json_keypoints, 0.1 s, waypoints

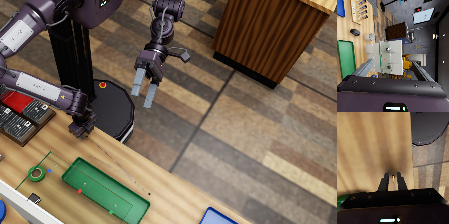R 280 -383 19, 0 0 -100, 9 100 0, 22. L 529 -386 513, 27 -88 -38, -14 -42 89, 110. Camera 749 -817 1219, -16 52 -84, 85 50 14
{"right": {"points": [279.6, -383.1, 139.0, 278.2, -403.8, 19.0, 281.9, -362.1, 19.0]}, "left": {"points": [496.4, -280.2, 558.2, 520.2, -414.0, 571.1, 538.0, -358.8, 454.7]}}

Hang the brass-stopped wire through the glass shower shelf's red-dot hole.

{"right": {"points": [280.6, -383.0, 133.0, 278.1, -402.8, 13.0, 282.0, -363.1, 13.0]}, "left": {"points": [496.9, -278.9, 558.4, 520.7, -412.6, 571.3, 538.6, -357.5, 454.9]}}
